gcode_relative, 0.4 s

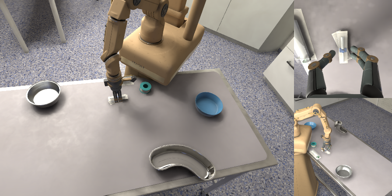R 341 13 839, -6 6 -100, 71 71 0, 34, tips 0 -25 122, 10 24 123, -10 24 123. Camera 749 339 1529, -55 -24 -80, -52 85 11

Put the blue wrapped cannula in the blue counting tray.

G91 G1 X0.4 Y0.5 Z-4.2 A0.4 B0.0 C0.0 S33.7
M100 (thumb) 0.0 2.1 -0.5
M100 (index) 0.0 -2.1 -0.7
M100 (middle) 0.0 -2.1 -0.7
